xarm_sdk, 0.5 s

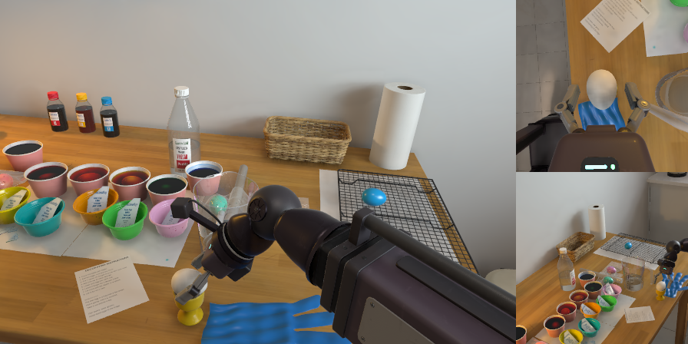R 390 480 78, 2 64 -77, 100 -4 0, 64. Camera -33 337 520, 87 9 -49, 13 -99 5
arm.set_servo_cartesian([389.9, 479.5, 78.5, -179.8, -39.9, 87.8])
arm.set_gripper_position(774)

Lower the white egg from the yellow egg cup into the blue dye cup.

arm.set_servo_cartesian([389.7, 481.6, 78.3, -179.9, -39.9, 87.9])
arm.set_gripper_position(471)
